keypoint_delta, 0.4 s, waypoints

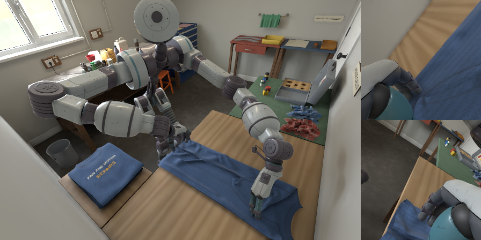R -63 699 647, 1 100 0, 68 -1 74, 69, tips 22 13 153, 29 102 155, 6 102 155. L 295 771 339, 17 96 -21, 70 3 72, 104, tips 21 5 154, 30 -119 155, 6 -120 155. Base. Camera 797, -5 63 77, 100 8 0

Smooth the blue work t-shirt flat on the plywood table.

R457477463510501506488501497t500506500i500494500m500496500 L501502500503501504496500497t500499500m500500500 B500500500
